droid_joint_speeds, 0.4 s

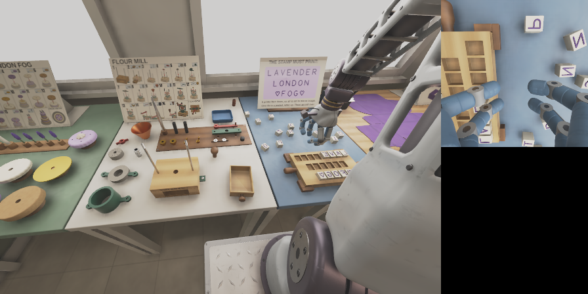R joints 30 21 118 1 41 -31, 719 -229 68, 0 1 -100, 100 1 0, 33, tips 18 -25 131, 18 24 131, -18 28 147, -18 -24 149. Torso joints 298. Base. Camera 322 182 489, 67 -7 -73, -10 -99 0

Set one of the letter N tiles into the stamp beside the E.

[-0.31, 0.29, -0.43, -0.02, 0.14, 0.27, 0.74, 0.000, 0.000, 0.000, 0.000, 0.000, 0.000, 0.000, 0.000, 0.000, 0.000, 0.000, 0.000, 0.000, 0.000, 0.000, 0.000]
